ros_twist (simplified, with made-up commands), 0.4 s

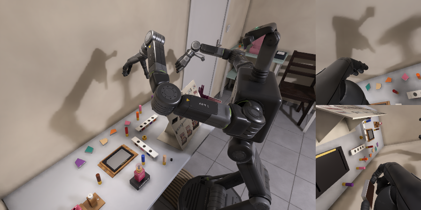R 474 -425 1118, 55 -1 -84, 1 100 -1, 23, tips 17 20 106, 17 73 108, 6 44 65, -10 42 58, -21 41 53. L 558 70 1297, 0 0 -100, -100 0 0, 96, tips 15 12 123, 21 -106 124, 4 -106 125, -13 -107 122, -28 -104 102. Base. Camera 134 852 1732, 30 -76 -58, -93 -37 1

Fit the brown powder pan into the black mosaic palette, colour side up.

right_twist: {linear: {x: -0.022, y: 0.018, z: 0.055}, angular: {x: 0.01, y: -0.01, z: 0.07}}
right_gripper: {position: 0.021}
right_thumb: {thumb_x: 0.000, thumb_y: 0.000, thumb_z: 0.000}
right_index: {index_x: 0.000, index_y: 0.000, index_z: 0.000}
right_middle: {middle_x: 0.000, middle_y: 0.000, middle_z: 0.000}
right_ring: {ring_x: 0.000, ring_y: -0.001, ring_z: 0.003}
right_little: {little_x: -0.001, little_y: 0.000, little_z: 0.003}
left_twist: {linear: {x: 0.000, y: 0.000, z: 0.000}, angular: {x: 0.00, y: 0.00, z: 0.00}}
left_gripper: {position: 0.096}
left_thumb: {thumb_x: 0.000, thumb_y: 0.000, thumb_z: 0.000}
left_index: {index_x: 0.000, index_y: 0.000, index_z: 0.000}
left_middle: {middle_x: 0.000, middle_y: 0.000, middle_z: 0.000}
left_ring: {ring_x: 0.000, ring_y: 0.000, ring_z: 0.000}
left_little: {little_x: 0.000, little_y: 0.000, little_z: 0.000}
cmd_vel: {linear: {x: 0.000, y: 0.000}, angular: {z: 0.000}}
